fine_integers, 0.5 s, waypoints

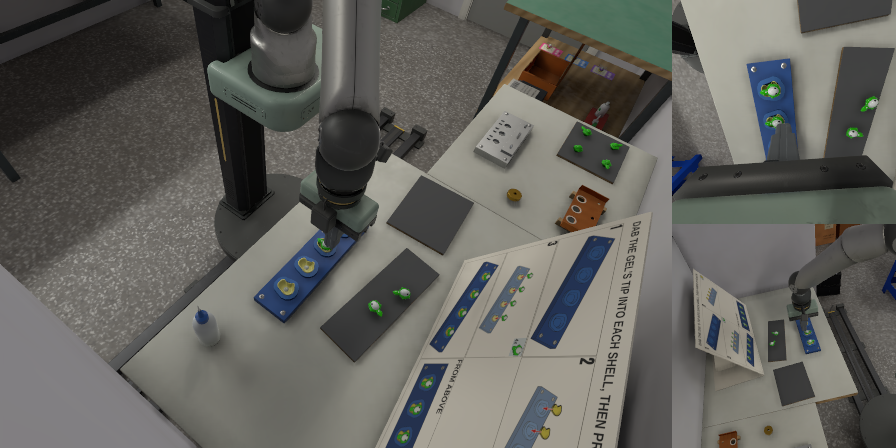R 415 -319 56, 0 0 -100, 100 -3 0, 0. Base. Camera 601 -662 636, -28 52 -81, 80 59 10
41533,-31941,5560,22550,21866,41,0,0,0,0

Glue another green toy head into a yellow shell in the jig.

52562,-35361,5820,25632,18258,12,4233,-2,5,1
